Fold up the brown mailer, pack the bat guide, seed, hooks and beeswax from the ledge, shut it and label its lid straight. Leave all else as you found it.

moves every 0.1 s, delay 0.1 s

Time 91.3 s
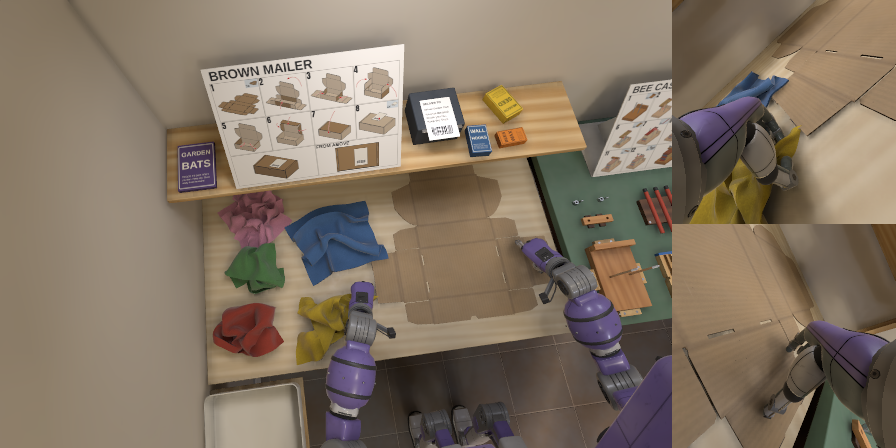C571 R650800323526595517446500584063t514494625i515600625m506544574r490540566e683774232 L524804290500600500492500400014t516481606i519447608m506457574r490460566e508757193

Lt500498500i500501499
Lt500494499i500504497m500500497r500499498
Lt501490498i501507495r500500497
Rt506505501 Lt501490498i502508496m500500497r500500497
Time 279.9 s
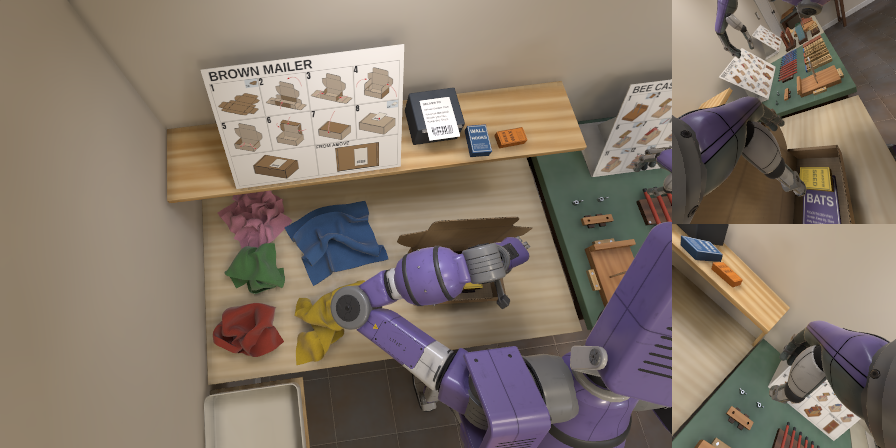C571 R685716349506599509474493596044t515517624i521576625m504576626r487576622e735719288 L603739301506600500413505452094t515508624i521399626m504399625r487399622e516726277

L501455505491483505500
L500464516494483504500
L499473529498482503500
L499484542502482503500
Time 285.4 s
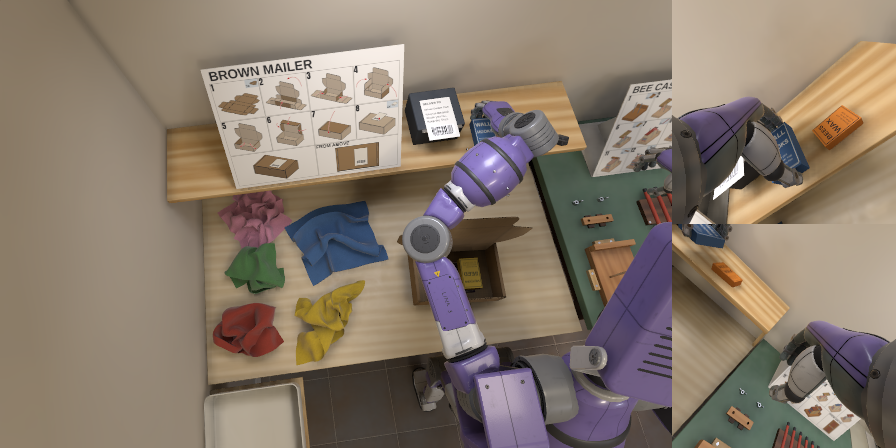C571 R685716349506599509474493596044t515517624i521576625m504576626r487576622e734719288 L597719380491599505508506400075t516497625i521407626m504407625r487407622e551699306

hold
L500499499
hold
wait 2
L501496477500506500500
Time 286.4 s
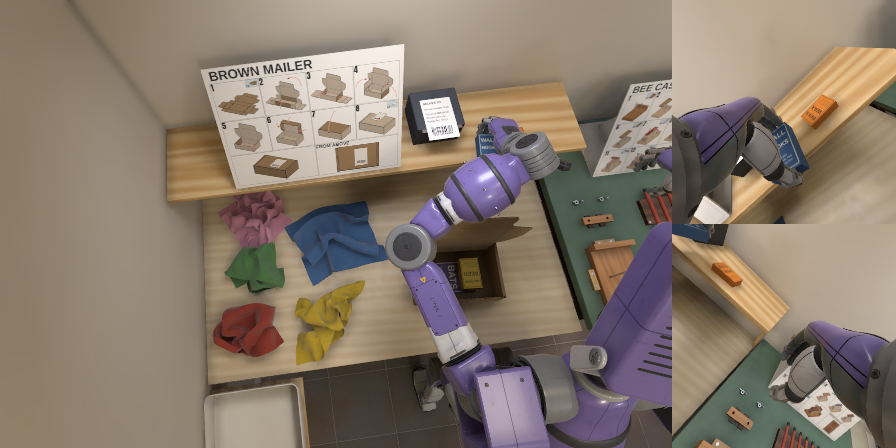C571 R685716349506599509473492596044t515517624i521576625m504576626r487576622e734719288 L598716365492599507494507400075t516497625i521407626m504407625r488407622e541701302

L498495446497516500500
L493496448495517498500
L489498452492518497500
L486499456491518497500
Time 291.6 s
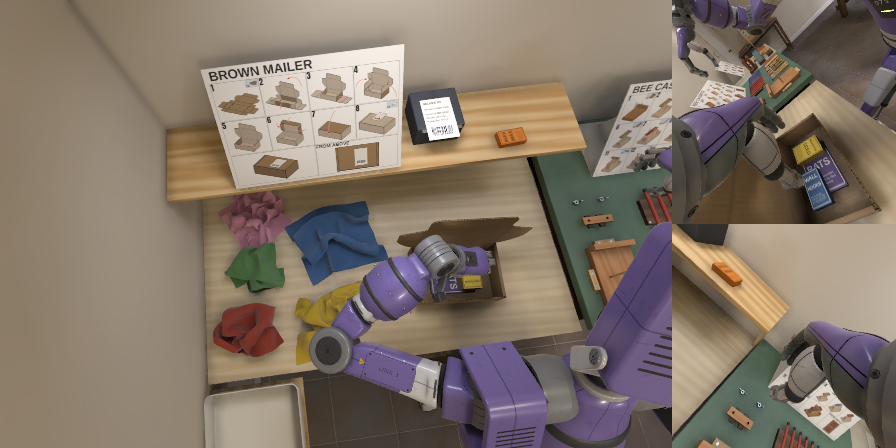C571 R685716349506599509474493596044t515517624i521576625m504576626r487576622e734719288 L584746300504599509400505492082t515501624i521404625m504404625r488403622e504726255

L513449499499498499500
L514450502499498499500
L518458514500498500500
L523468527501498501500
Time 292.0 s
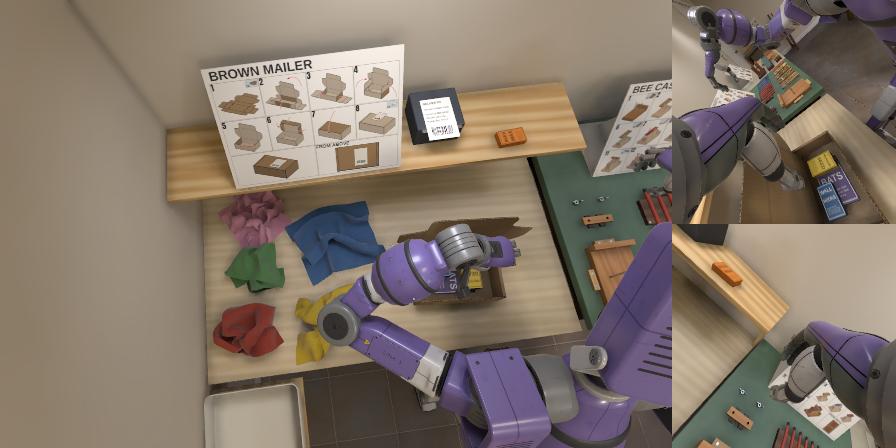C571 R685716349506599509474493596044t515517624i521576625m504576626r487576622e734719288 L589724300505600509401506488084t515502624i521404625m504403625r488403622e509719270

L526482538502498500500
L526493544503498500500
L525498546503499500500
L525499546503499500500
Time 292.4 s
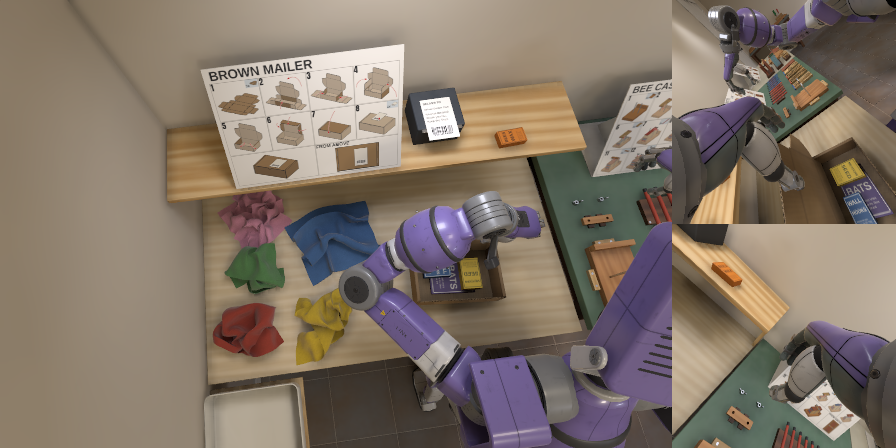C571 R685716349506599509474493596044t515517624i521576625m504576626r487576622e734719288 L598715313504599510401505486084t515502624i521404625m504403625r488403622e521714287

L526500548504498500500e528492522
L525500548504498500500
L523500549504498500500
L519502549504499500500
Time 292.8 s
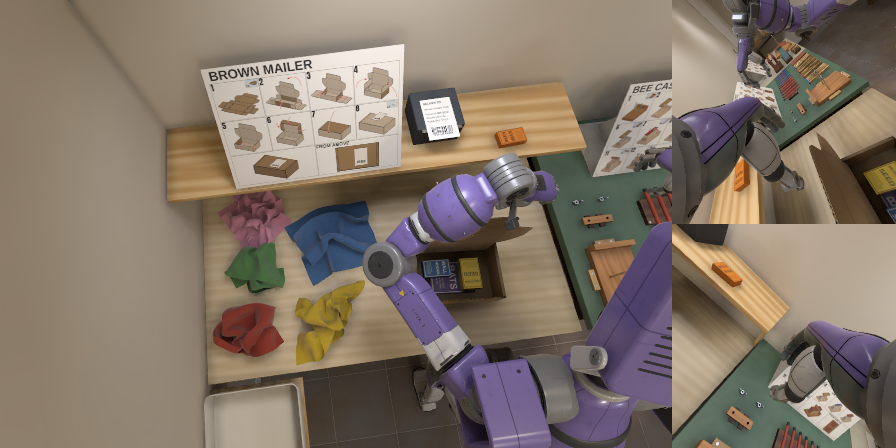C571 R685716349506599509474493596044t515517624i521576625m504576626r487576622e734719288 L609714333503599514401505484084t515502624i521404625m504403625r488403622e534710298

L513504552504499500500
L508505553504498500500
L503506554504498500500
L500508555504498500500
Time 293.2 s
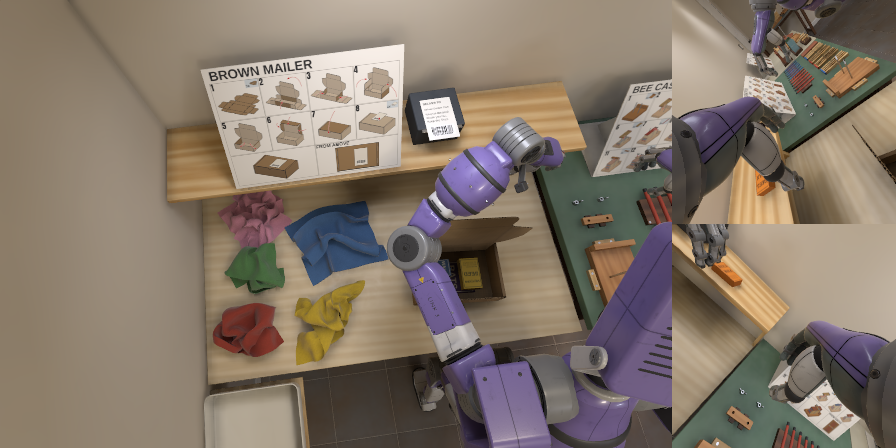C571 R685716349506599509474493596044t515517624i521576625m504576626r487576622e735719288 L617715357502598518402505482084t515502624i521404625m504403625r488403622e547707304

L500508556504498500500
L500507551504498500500
L499504533
L498502512
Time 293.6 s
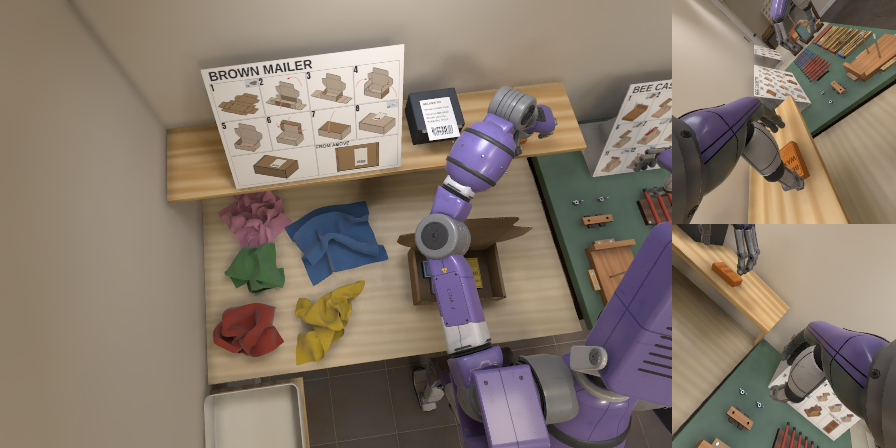C571 R685716349507599509474493596044t515517624i521576625m504576626r487576622e734719288 L617717379501598521402506480084t515502624i521404625m504403625r488403622e562701308

L498501502502500500500
hold
L499503501
L500512501
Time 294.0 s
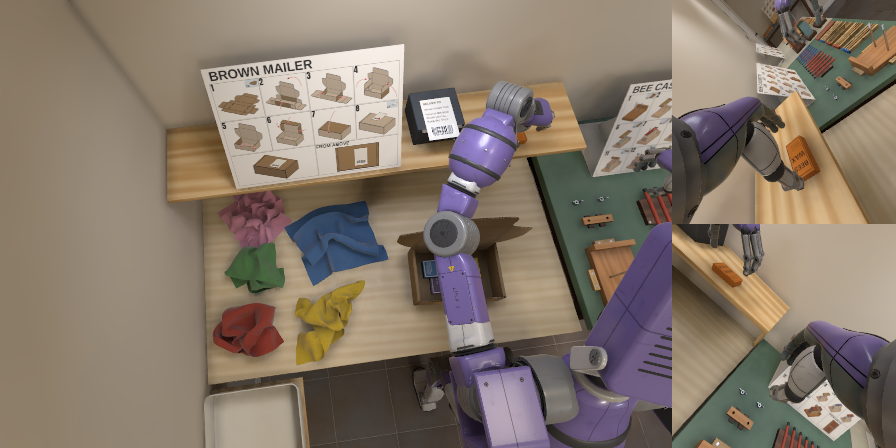C571 R685716349506599510473492596044t515517624i521576625m504576626r487576622e734719288 L617718382501597523402506480084t515502624i521404625m504403625r488403622e564701309

L500522502
L499526501
L499526501e493515499
L500515500e495508499
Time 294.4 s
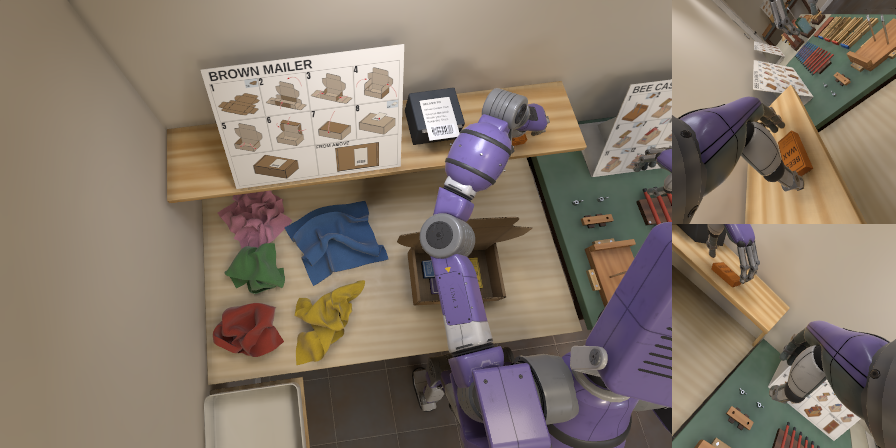C571 R685716349506599509474493596044t515517624i521576625m504576626r487576622e735719288 L617725383501597523402506480084t515502624i521404625m504403625r488403622e562706309

L500505500e498502500
hold
Lt500496500i500504500m500503500r500503500
L500500500t500494500i500506500m500505500r500505500
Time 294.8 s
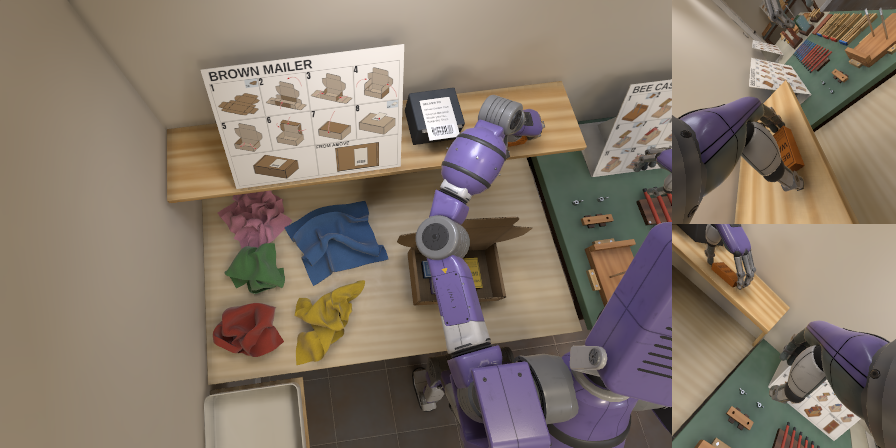C571 R685716349506599509474493596044t515517624i521576625m504576626r487576622e734719288 L617729383501597523402506480084t515502624i521404625m504403625r488403622e561708308

Lt500494500i500506500r500505500
Lt500494500i500506500m500505500r500505500
Lt500494500i500506500m500505500r500505500
Lt500494500i500506500m500505500r500505500
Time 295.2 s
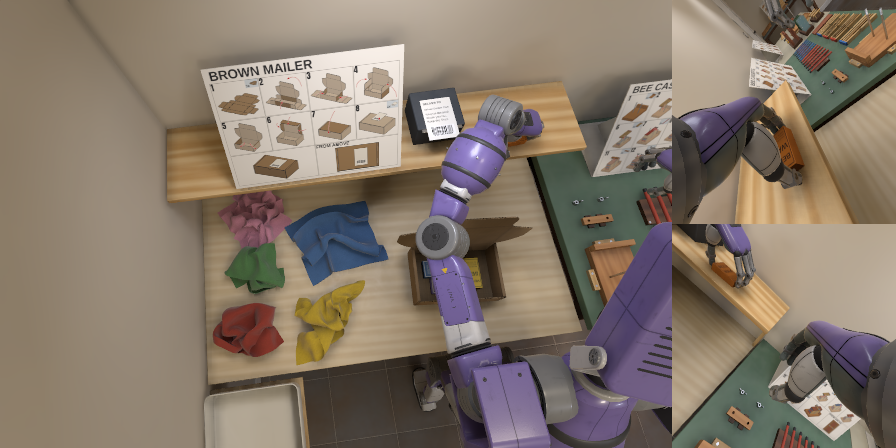C571 R685716349506599509474493596044t515517624i521576625m504576626r487576622e734719288 L617729383501597523402506480072t515496624i521411625m504409625r488408622e561708308

Lt500499500i500501500m500505500r500505500
Lt500498500i500501500m499500500r500506500
Lt500490500i500505500m500501499r500502500
Lt500481499i500510500m500503499
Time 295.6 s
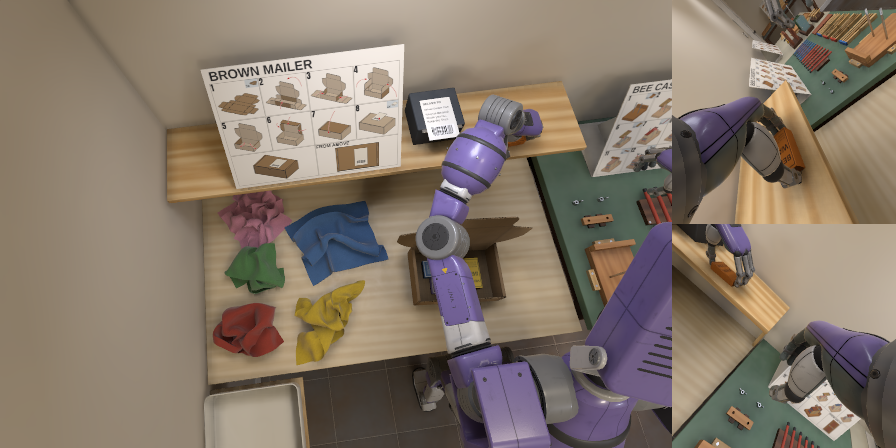C571 R685716349506599509474493596044t515517624i521576625m504576626r487576622e734719288 L617729383501597523402506480068t515496624i521413625m504412625r487414622e561708308

Lt501476499i500512500m500506500r500502500
L500495500i500512500
L500489499t501477498i500514499m500507499
L501478496
L501472494t500478498
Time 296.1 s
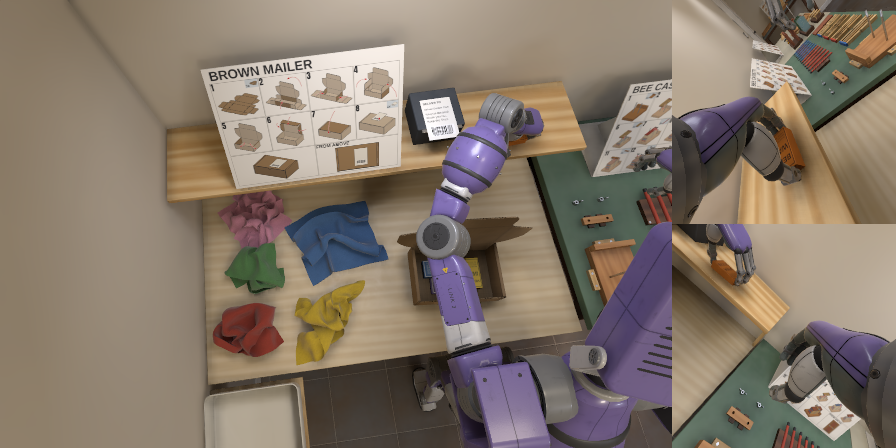C571 R685716349506599509474493596044t515517624i521576625m504576626r487576622e734719288 L617727383501597523402506480065t516493624i521413625m504412626r487413622e561706308

L500479495
hold
hold
L500500500
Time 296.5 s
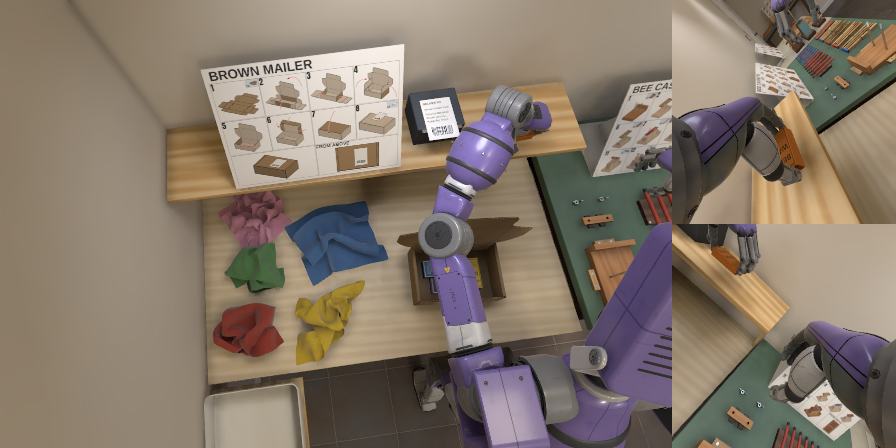C571 R685716349506599510474492596044t515517624i521576625m504576626r487576622e734719288 L617719381501597523402506480065t516493624i521414625m504413625r487413622e561703308

L500499496
L500496477500501500500
L500493457
L499492447500501500500e464512490
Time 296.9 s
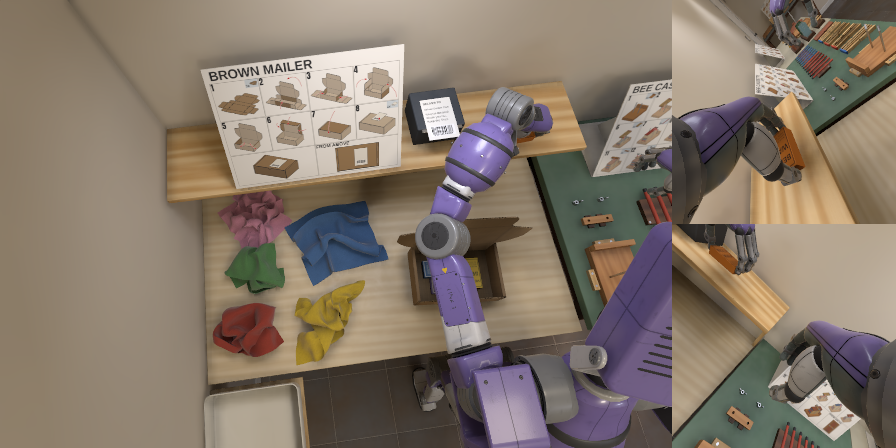C571 R685716349506599509474493596044t515517624i521576625m504576626r487576622e734719288 L617718377501597523402506481065t515493624i521414625m504413625r487413622e558704308

L499491443499502500500e466508488
L496493445e469507487
L492495445498502500500
L486496448495502499500m500507500r500503500
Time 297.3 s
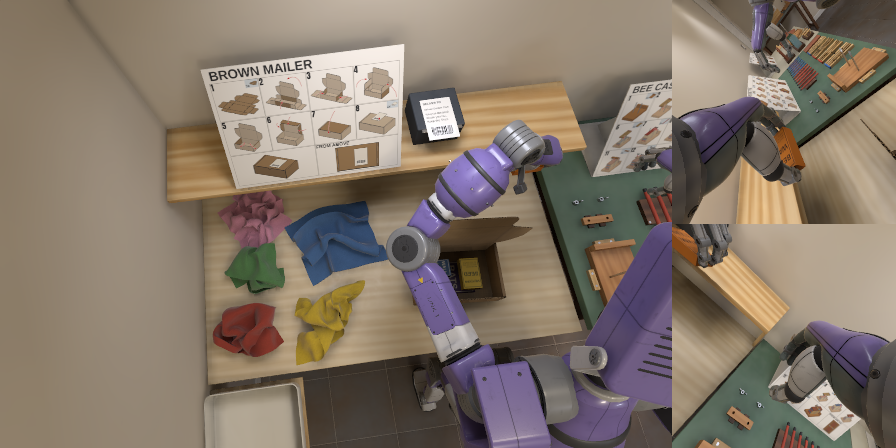C571 R685716349506599509473492596044t515517624i521576625m504576626r487576622e735719288 L616715354502597524402506483065t515493624i521414625m504413625r487415622e543709303

L480498449493501499500
L476499451492501499500
L474500451491502499500r500503500
L474501453491502500500
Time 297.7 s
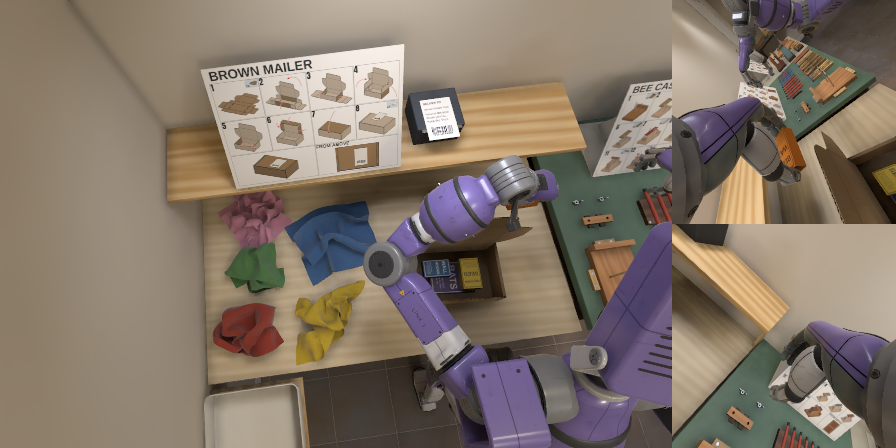C571 R685716349506599509473493596044t515517624i521576625m504576626r487576622e735719288 L609714332503598517401506484065t515493624i521414625m504413626r487418622e531712296

L473501452491502500500e472502476
L473500451492501499500e471500472
L473501452492501499500
L473507455491502500500
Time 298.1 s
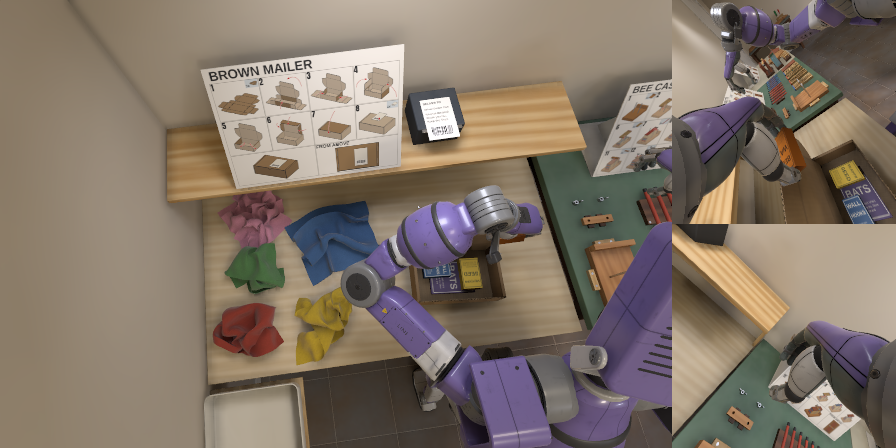C571 R685716349506599509473493596044t515517624i521576625m504576626r487576622e735719288 L598714311504600506401505485065t515493624i521414625m504413626r487420622e519713285

L473516460492502500500
L478531475498502500500
L483546489504502500500t502478498i499514499
L487554500506502500500
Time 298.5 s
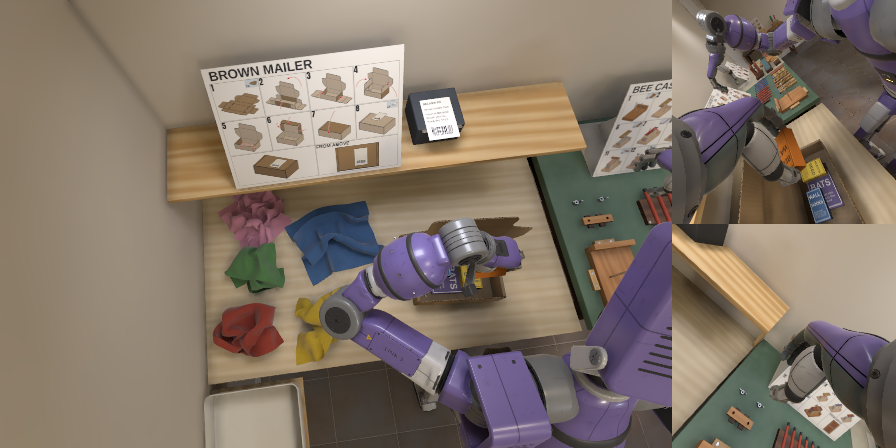C571 R685716349506599509473492596044t515517624i521576625m504576626r487576622e735719288 L588721295505600499401505487065t514493624i521414625m504413626r487420622e508718269

L489554505507502500500
L490553507507502500500
L491553507507502501500e492505467
L491555507507501501500
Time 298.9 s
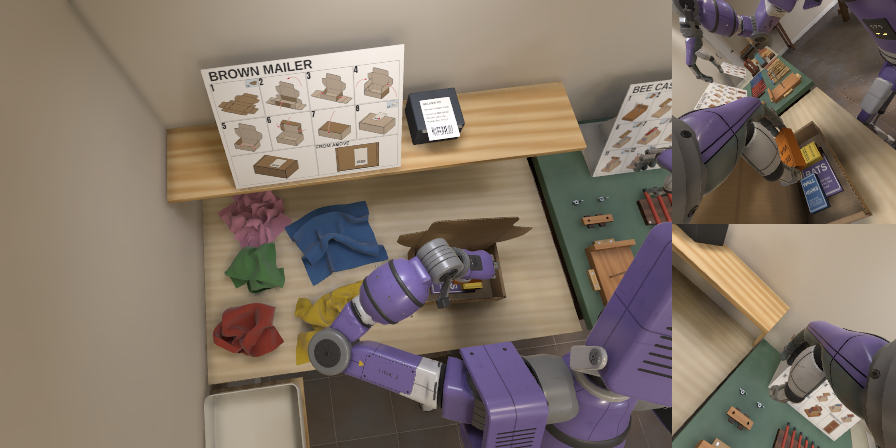C571 R685716349506599509473493596044t515517624i521576625m504576626r487576622e735719288 L583744297505600508401506491065t515493624i521414625m504413626r487420622e502725251

L491554506508501500500
L493555501507501500500
L496555495505501500500
L498555493504500500500
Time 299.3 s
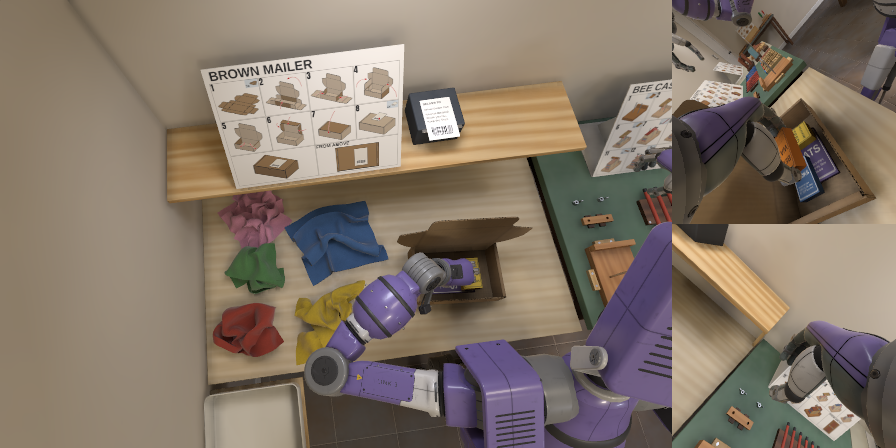C571 R685716349506599509473492596044t515517624i521576625m504576626r487576622e735719288 L580765299505598517400506493065t515493624i521414625m504413626r487420622e501727240

L499551494503500501500
L500542496502500501500
L501530499
L500520500
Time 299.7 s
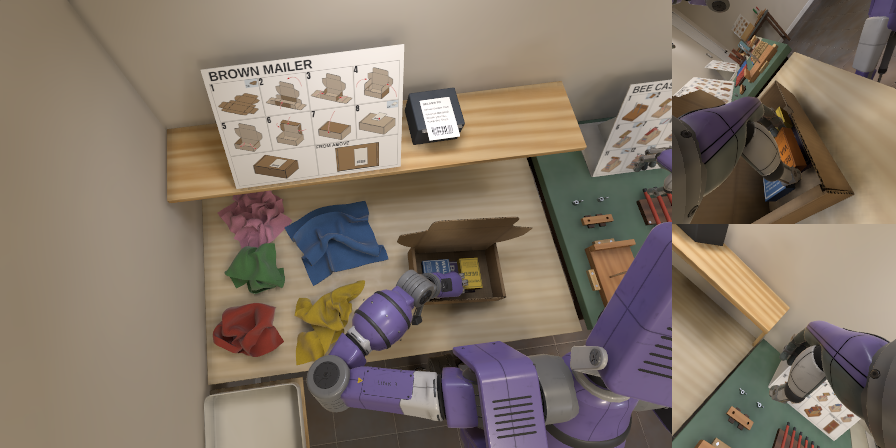C571 R685716349506599509474493596044t515517624i521576625m504576626r487576622e735719288 L579789297504597522400506494065t515493624i521414625m504413626r487420622e502732235

L500512500
L499508500
Lt501483499i499511500m500505499r500501500
Lt501494500i500504500m500502500
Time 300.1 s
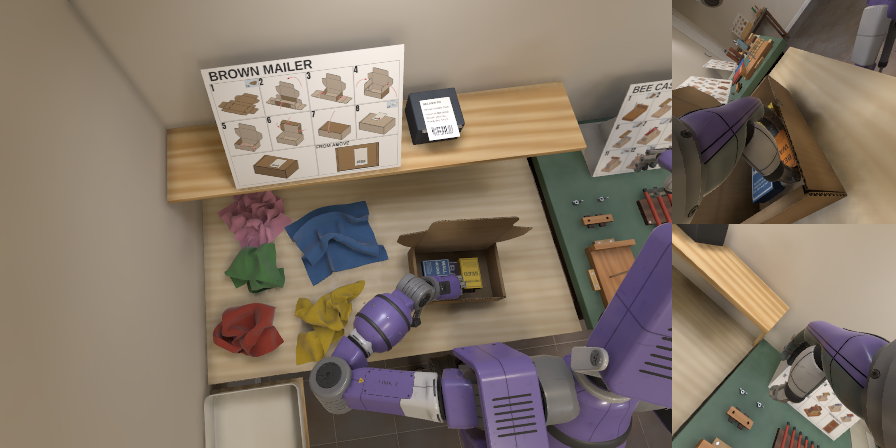C571 R685716348506599510474492596044t515517624i521576625m504576626r487576622e735719288 L579794296504597524400506494065t515493624i521414625m504413625r487420621e503734234

Lt500501500i500499500m500499500r500500501
Lt500501500i500499500m500499500r500498501
Lt500501500i500498500m500498500r500497501
Lt500502500i500498500m500497500r500496501
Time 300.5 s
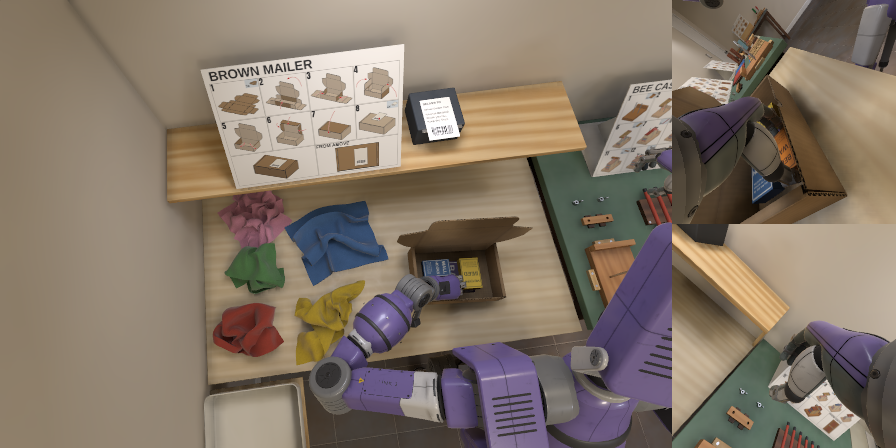C571 R685716348506599510474492596044t515517624i521576625m504576626r487576622e735719288 L579794297505597524400507494068t515495624i521412625m504412625r487420620e503734234

Lt500506500i500495500m500495500r500492501
Lt500506500i500495500m500495500r500483501
Lt500504500r501482501
Lr501487500
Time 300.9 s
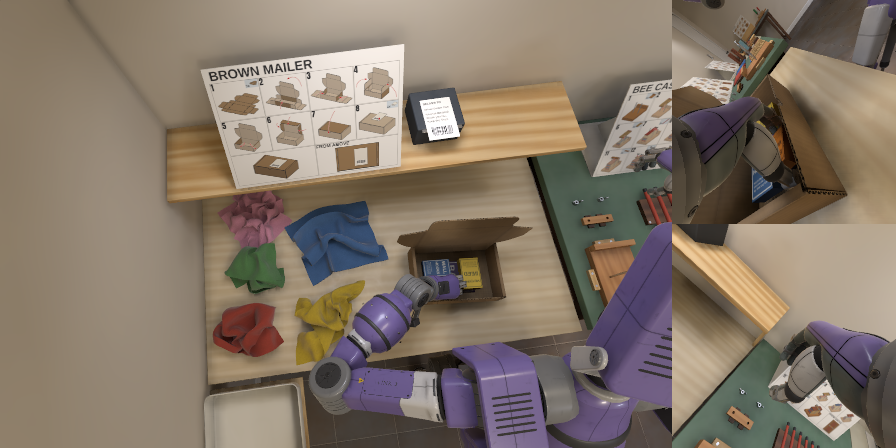C571 R685716348506599509474492596044t515517624i521576625m504576626r487576622e735719288 L579795297505597524400507494078t515500624i521407625m504406625r487412621e503734234

Lr500498500
Lr500503500
Lr500505500
hold
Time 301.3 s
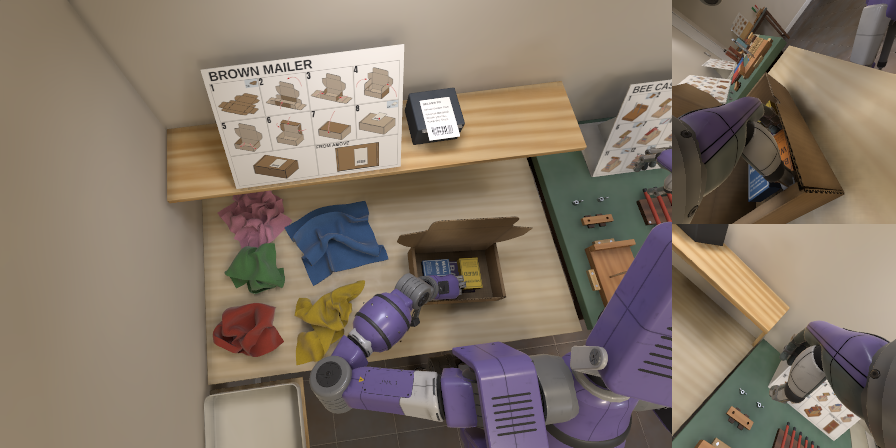C571 R685716349506599509474493596044t515517624i521576625m504576626r487576622e735719288 L579796297504597523400506494081t515501624i521406625m504405625r488402621e503735234

hold
L500485500
L500468500
L500456500496500500500
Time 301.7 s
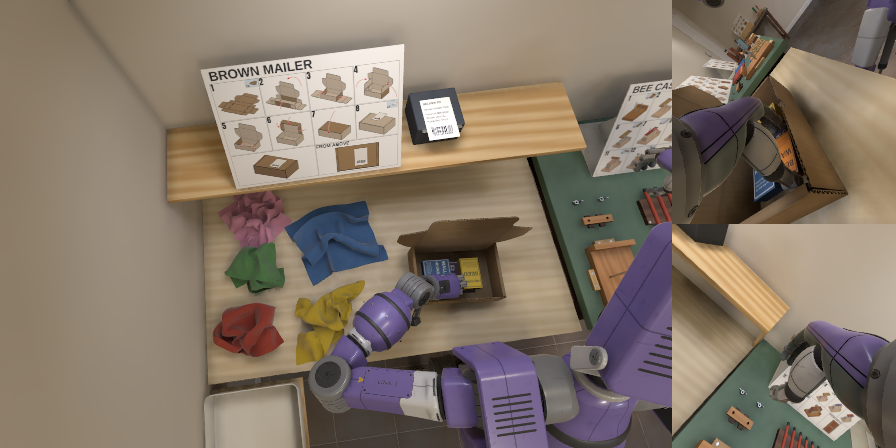C571 R685716349506599509473493596044t515517624i521576625m504576626r487576622e735719288 L579793297504597523400506494081t515501624i521406625m504405625r488405621e503734235

L500452501492500499500t500497500i500503500m500503500r500504500
L498452502491497500500t500491500i500509500m500508500r500509500
L495458501491493501500t500487500i500512500m500512500r500513500
L493464501492489501500t500488500i500512500m500512500r500513500
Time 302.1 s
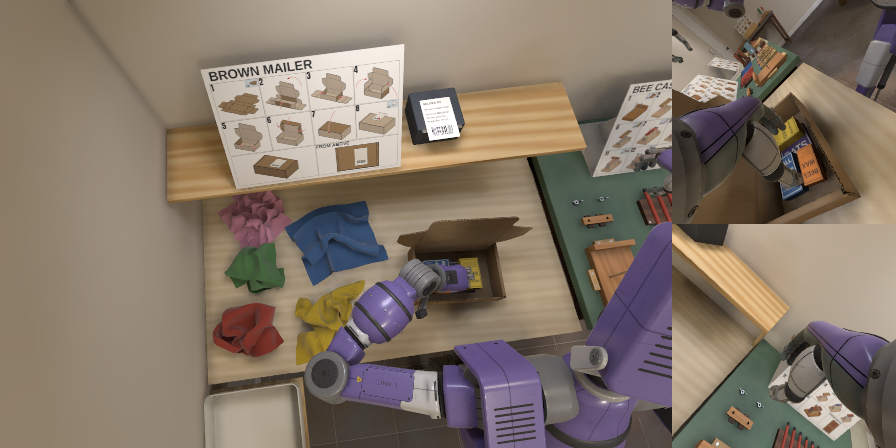C571 R685716349506599509474493596044t515517624i521576625m504576626r487576622e735719288 L578772297504599513401505490070t515496624i521412625m504411625r488411621e501728238

L492469501492485502500t500489500i500512500m500512500r500512500
L491472501492484503500t500489500i500511500m500512500r500510500
L491472501492483503500t500491500i500505500m500505500r500505500
L490472501493483503500t500498500i500504500m500504500r500504500
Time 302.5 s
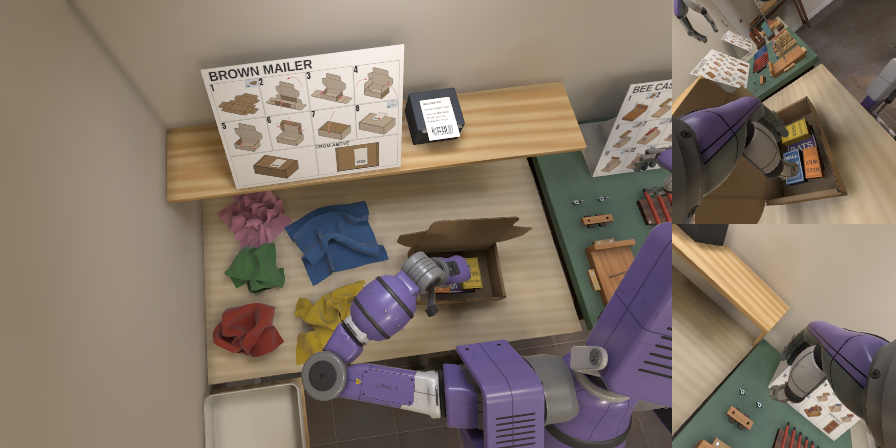C571 R685716349506599509474493596044t515517624i521576625m504576626r487576622e735719288 L574758296499600502405499469040t515481624i521426625m504426625r488426621e500722240

L489472501493483503500t500498500
L490473501492484503500t500497499i500504499m500503499
L490473501492484503500t500499500i500501500m500501500
L490473501493484503500t500496500i500502500m500502500
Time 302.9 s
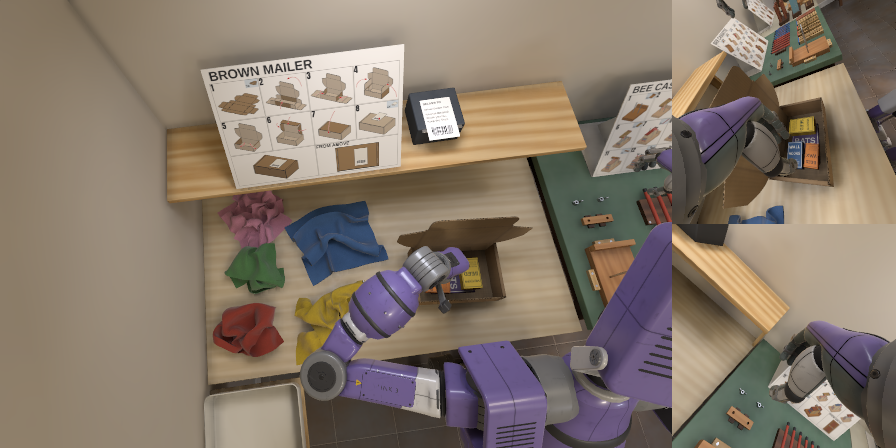C571 R685716349506599509474493596044t515517624i521576625m504576626r487576622e735719288 L570746296495599490416491447033t515478624i521430625m504429625r488428621e499719242

L489473501493483503500t500491498i500505499m500503499
L489474502492483503500t499500500i500499500m501500500
L488476504493484503500t500503500m500499500
L487478507495484503500m500498501
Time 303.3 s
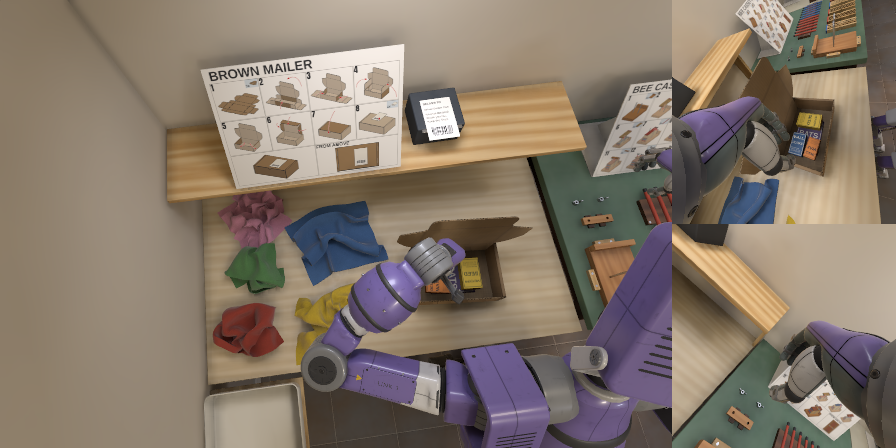C571 R685716349506599509474493596044t515517624i521576625m504576626r487576622e735719288 L565735296495597478432481430028t515474623i521431625m504430625r488429621e499716247

L485479511497484503500
L482481516502484503500
L480484520507485503500
L478486523510485503500
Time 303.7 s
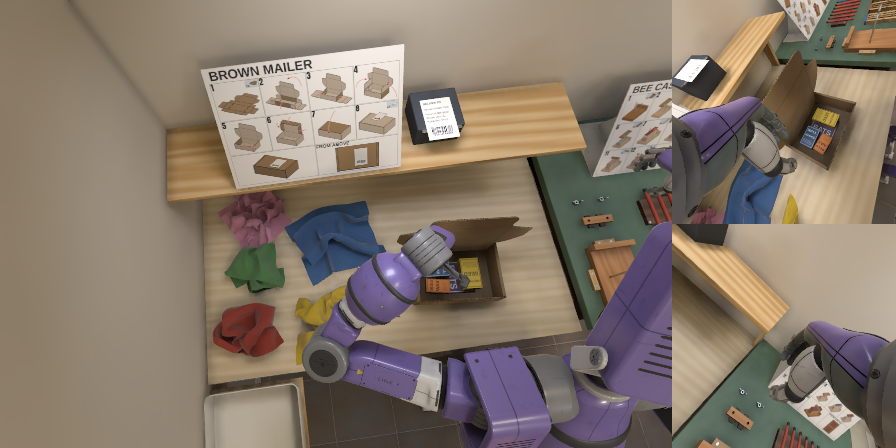C571 R685716349506599509474493596044t515517624i521576625m504576626r487576622e735719288 L558726302497597476451478416034t515477624i521429625m504429625r488429621e500714251

L477488526510485503500e497493494
L476489528510485503500
L477490528510486503500
L477490528511485504500
